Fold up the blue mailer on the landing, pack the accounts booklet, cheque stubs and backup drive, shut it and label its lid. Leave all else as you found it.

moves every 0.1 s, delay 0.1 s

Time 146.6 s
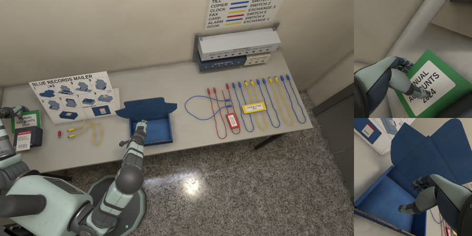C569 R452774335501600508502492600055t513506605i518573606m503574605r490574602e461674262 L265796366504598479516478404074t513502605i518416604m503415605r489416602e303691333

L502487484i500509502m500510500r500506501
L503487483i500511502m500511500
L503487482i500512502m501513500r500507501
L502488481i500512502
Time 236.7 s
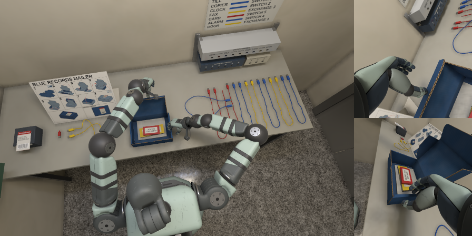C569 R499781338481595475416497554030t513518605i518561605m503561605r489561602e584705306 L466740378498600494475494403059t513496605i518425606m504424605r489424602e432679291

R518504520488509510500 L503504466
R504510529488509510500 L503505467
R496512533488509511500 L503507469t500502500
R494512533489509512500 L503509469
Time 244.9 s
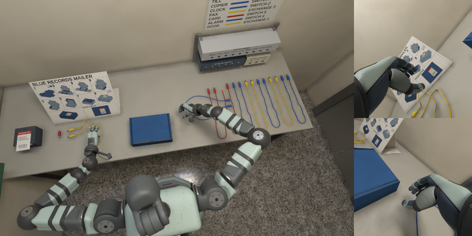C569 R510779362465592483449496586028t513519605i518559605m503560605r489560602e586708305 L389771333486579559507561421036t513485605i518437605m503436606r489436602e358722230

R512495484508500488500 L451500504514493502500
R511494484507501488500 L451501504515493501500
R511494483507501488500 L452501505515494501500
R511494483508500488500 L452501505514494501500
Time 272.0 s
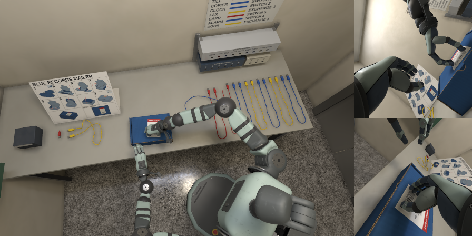C569 R466786336498600501400498502040t513512604i518564606m503565605r489565602e554705340 L450770309462553576495581441029t512481605i518439606m504440606r490439602e467721210

R525483492501516501500t499491500i500512500m500511500r500511500 Lt500512500i500489500m500488500r500489500
R527485491501518500500t500492500i500510500m500509500r500509500 Lt500512500i500489500m500488500r500489500
R528486491500518500500 Lt500510500i500490500m500490500r500490500
R528486491500518501500
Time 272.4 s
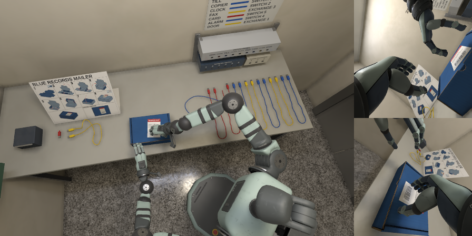C569 R476778332497600502403497524065t513501604i518579606m503578605r489579602e560696341 L450770309462553576495581441057t512496605i518426606m504425606r490425602e467721210

R528486491500518501500m500501500e504488496
R528486491500518500500
R528486491500519500500
R528487491500519500500
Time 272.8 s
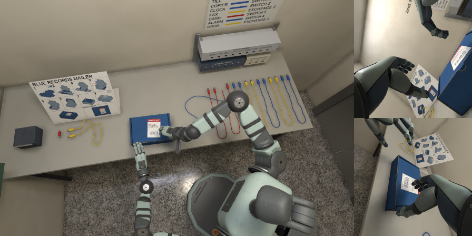C569 R488772328496600502413496550070t513498604i518581606m503580605r489581602e563689340 L450770309462553576495581441070t512502605i518419606m504420606r490419602e467721210

R528487490500518500500
R526487491500517500500
R516492495500511500500
R506497498e498495494
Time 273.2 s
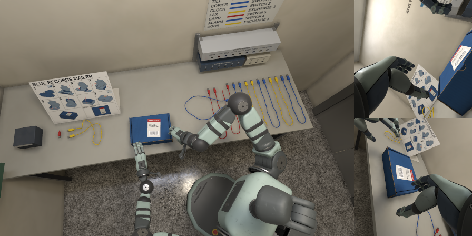C569 R500767324497600503430495571070t513498604i518581606m503580605r489581602e562682333 L450770309462553576495581441070t512502605i518419606m504419606r490419602e467721210

R502500500
R501500500500500500500
R501500500
hold
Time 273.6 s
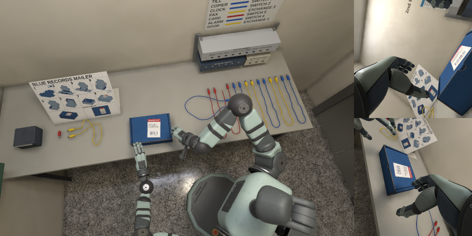C569 R501766323497600503433496574070t513498604i518581606m503580605r489581602e561680331 L450770309462553576495581441070t512502605i518419606m504419606r490419602e467721210

hold
hold
L501498499
hold
hold
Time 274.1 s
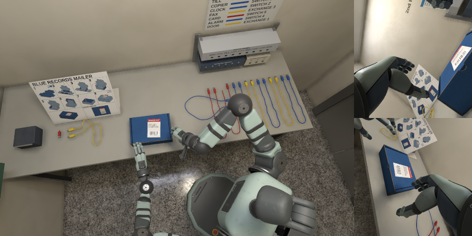C569 R501766323497600503433495574070t513498604i518581606m503580605r489581602e561680331 L450770309462553576495581441070t512502605i518419606m504419606r490419602e467721210

hold
hold
hold
hold
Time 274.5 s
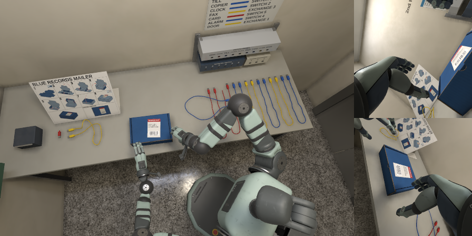C569 R501766323497600503433495574070t513498604i518581606m503580605r489581602e561680331 L450770309462553576495581441070t512502605i518419606m504419606r490419602e467721210

hold
hold
hold
hold
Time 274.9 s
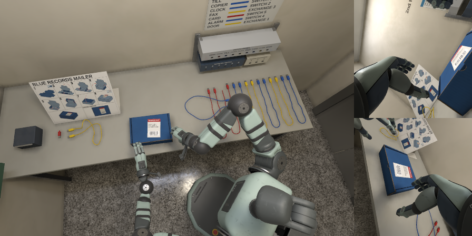C569 R501766323497600503433495574070t513498604i518581606m503580605r489581602e561680331 L450770309462553576495581441070t512502605i518419606m504419606r490419602e467721210

done
